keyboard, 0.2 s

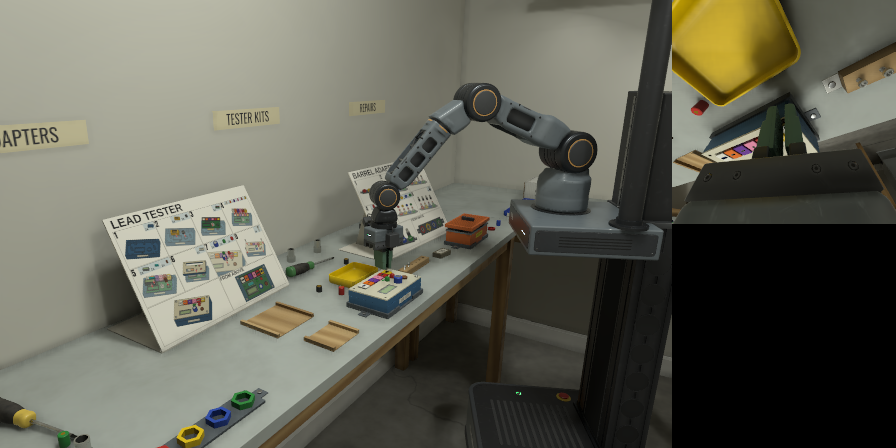R 125 478 1271, 0 100 -3, 84 2 54, 7. Base. Camera 540, 0 28 96, 100 1 0

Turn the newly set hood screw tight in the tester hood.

> d5 w2 e22 l1 x7
